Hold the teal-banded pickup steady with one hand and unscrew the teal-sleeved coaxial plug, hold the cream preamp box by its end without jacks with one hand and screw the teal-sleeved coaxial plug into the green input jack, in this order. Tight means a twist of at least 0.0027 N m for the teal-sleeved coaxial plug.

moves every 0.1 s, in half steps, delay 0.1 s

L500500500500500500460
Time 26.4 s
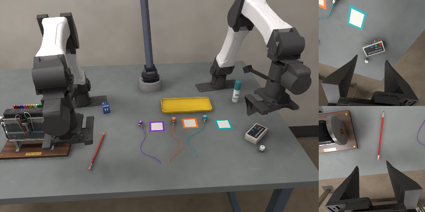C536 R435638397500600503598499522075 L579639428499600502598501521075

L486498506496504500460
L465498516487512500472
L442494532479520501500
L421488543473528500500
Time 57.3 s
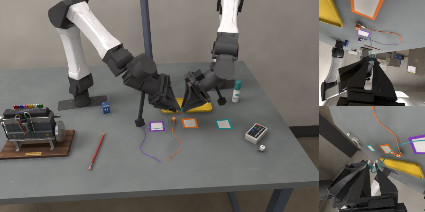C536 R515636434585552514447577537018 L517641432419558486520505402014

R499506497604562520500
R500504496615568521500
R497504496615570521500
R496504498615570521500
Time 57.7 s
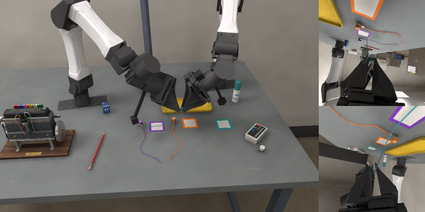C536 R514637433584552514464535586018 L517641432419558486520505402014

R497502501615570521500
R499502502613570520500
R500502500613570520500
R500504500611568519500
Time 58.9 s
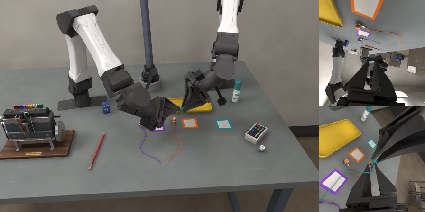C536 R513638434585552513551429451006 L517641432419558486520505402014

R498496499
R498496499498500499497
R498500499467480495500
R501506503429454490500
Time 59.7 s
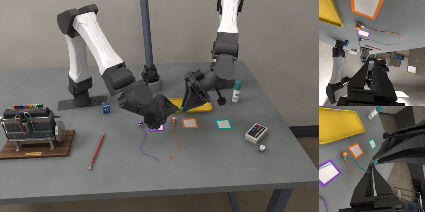C536 R514638434584552514553415497005 L517641432419558486520505402014

R500494500387430480500
R502494501387430480500
R501494503387430480500
R501494503387430480500
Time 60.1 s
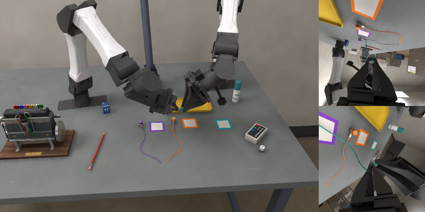C536 R514638433584552514526439575005 L517641432419558486520505402014

R503494504387430480500
R502494505387428480500
R501494507387428480500
R503496508390430479500
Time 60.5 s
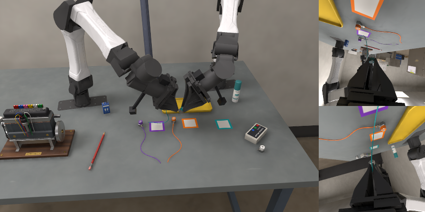C536 R514637433585552513480508598005 L517641432419558486520505402014

R502496510393432481500
R500496509402436483513
R500498509430454488500
hold
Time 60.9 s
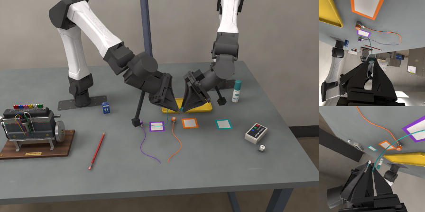C536 R514636433585552513450569553012 L517641432419558486520505402014

R501498507
R500496504501500498500
R499500502533518505500
R496506498572542513500
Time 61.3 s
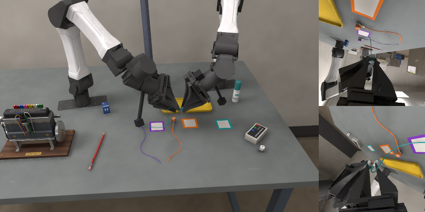C536 R514636434585552513447576538018 L517641432419558486520505402014

R501506498600558518500
R499504497608566520500
R499502497610568521500
R498502499608566520500
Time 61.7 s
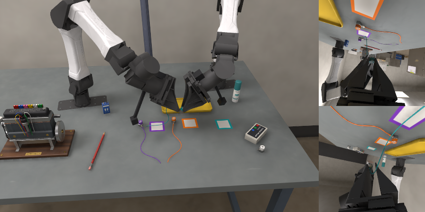C536 R514637433584552514463536585018 L517641432419558486520505402014

R500502500607566519500
R498502499608568520500
R500502500608568520500
R500504500609566518500
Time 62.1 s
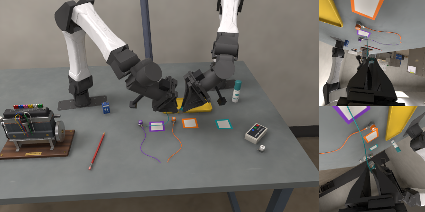C536 R513638433584552514505467594018 L517641432419558486520505402014

R499504502609566518500
R498500499607566517500
R499500502607566519500
R498502504608566520500
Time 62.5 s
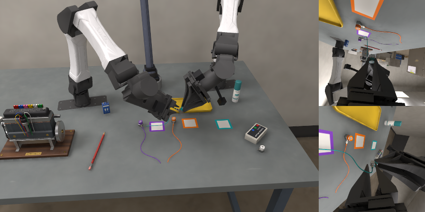C536 R513638433584552514543419540018 L517641432419558486520505402014

R498500504609566518500
R499496502607566517500
R500496504599560515500
R503494508589554515500
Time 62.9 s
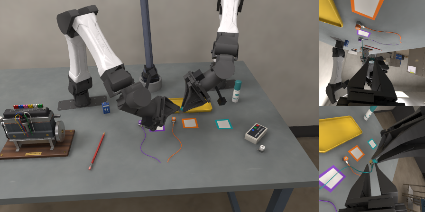C536 R513638434584552514552425459018 L517641432419558486520505402014

R503494504562540510500
R503494504535522506500
hold
hold
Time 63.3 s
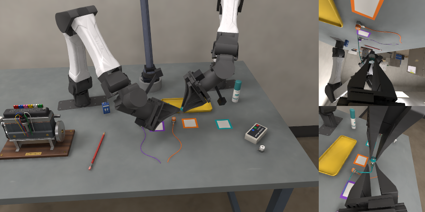C536 R514637435584552514540457419018 L517641432419558486520505402014

hold
hold
R499498502500500500488
hold
hold
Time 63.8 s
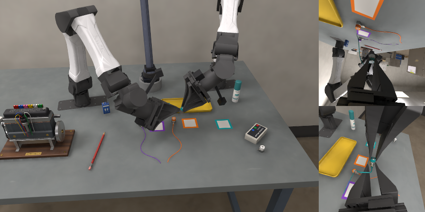C536 R514637434584552514539458418007 L517641432419558486520505402014

hold
R499500502486492497500
R496504498451470491497
R496506498418448486500
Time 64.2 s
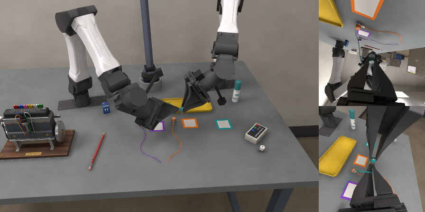C536 R513637434584552513541453422005 L517641432419558487520506402014

R500506500401436485500
R501504503394434484506
R501498498393434483500
R501494498391432482500
